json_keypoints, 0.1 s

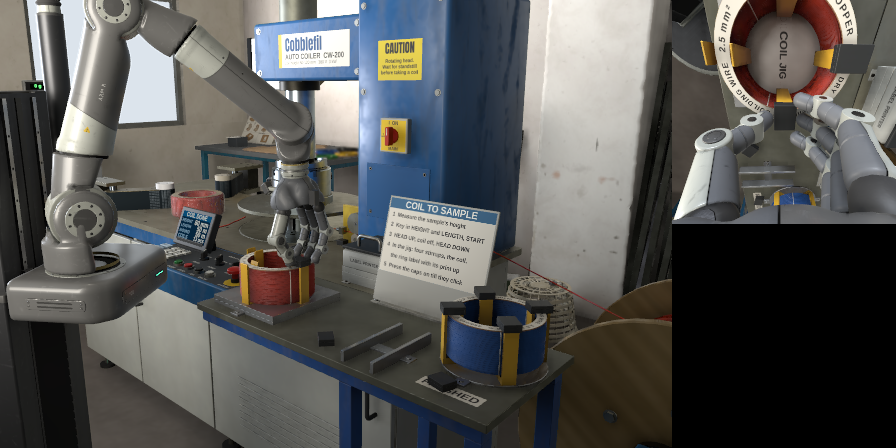R 448 191 129, 2 5 -100, 59 80 5, 31, tips 0 -27 175, 30 21 176, 0 28 179, -30 21 176. Base. Camera 712 -1057 496, -14 96 -23, 99 14 -1
{"arm": {"points": [445.7, 184.9, 248.8, 432.6, 171.0, 127.7, 462.9, 212.0, 130.4], "thumb": [0.0, -26.6, 175.3], "index": [30.3, 20.6, 176.1], "middle": [0.0, 27.7, 178.7], "ring": [-30.3, 20.9, 176.2]}, "base": [0.0, 0.0, 0.000]}

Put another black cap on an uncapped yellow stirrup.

{"arm": {"points": [445.7, 185.0, 248.8, 428.4, 165.3, 127.2, 467.1, 217.8, 130.7], "thumb": [0.0, -35.1, 175.2], "index": [30.3, 31.6, 177.1], "middle": [0.0, 34.2, 178.6], "ring": [-30.3, 31.4, 177.2]}}
